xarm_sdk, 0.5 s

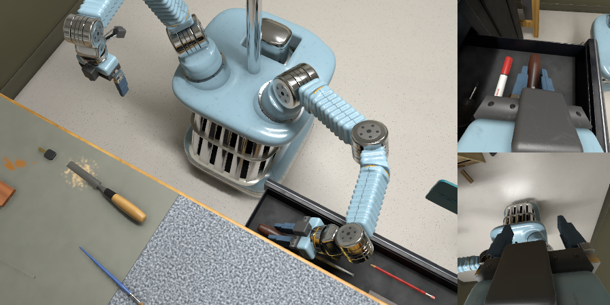R 425 -202 902, 0 0 -100, 0 -100 0, 94. L 538 383 772, 14 -79 -59, -98 -4 -19, 26. Camera 888 503 2079, -34 -24 -91, -50 86 -4
right.set_servo_cartesian([424.7, -202.1, 902.4, 179.9, 0.0, 0.0])
right.set_gripper_position(850)
left.set_servo_cartesian([538.3, 382.8, 772.1, -162.6, -51.5, -101.5])
left.set_gripper_position(235)

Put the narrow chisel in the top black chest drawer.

right.set_servo_cartesian([424.7, -202.2, 902.4, 180.0, 0.0, 0.0])
left.set_servo_cartesian([540.3, 385.8, 757.7, -163.3, -51.2, -102.7])
left.set_gripper_position(0)
